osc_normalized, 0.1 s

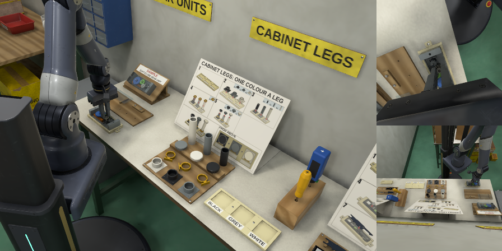R 357 -36 59, -1 0 -100, -75 67 0, 11. Base. Camera -692 -472 877, 78 7 -62, 12 -99 4

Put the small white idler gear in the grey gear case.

[0.001, 0.000, -0.012, 0.000, 0.000, 0.000, 0.99, 0.000, 0.000, 0.000]
